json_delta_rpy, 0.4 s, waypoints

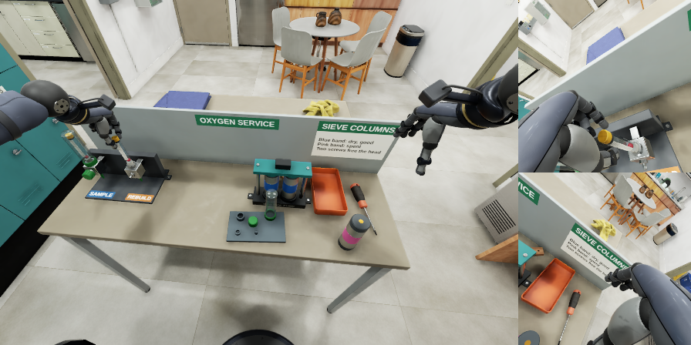R 504 -289 1202, 0 0 -100, 100 0 0, 96, tips 15 -12 123, 21 106 124, 4 106 125, -13 107 122, -28 104 102. L 610 485 1091, 0 0 -100, -98 -21 0, 17, tips 15 -24 124, 15 -70 126, 7 -43 74, -10 -40 65, -21 -39 59. Base. Camera 129 7 1514, 67 5 -74, 8 -100 0

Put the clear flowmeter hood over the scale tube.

{"right": {"position": {"x": -0.2, "y": -0.3, "z": 0.0}}, "left": {"position": {"x": 0.0, "y": -0.2, "z": 43.2}, "thumb": {"thumb_x": 0.2, "thumb_y": 0.1, "thumb_z": 0.0}, "index": {"index_x": -0.4, "index_y": 0.0, "index_z": -0.1}, "middle": {"middle_x": 0.0, "middle_y": -0.1, "middle_z": 0.2}, "ring": {"ring_x": 0.0, "ring_y": 0.0, "ring_z": 1.0}, "little": {"little_x": 0.3, "little_y": -0.3, "little_z": -0.3}}, "base": {"forward": -0.2, "left": 0.0, "turn_left": 0.0}}
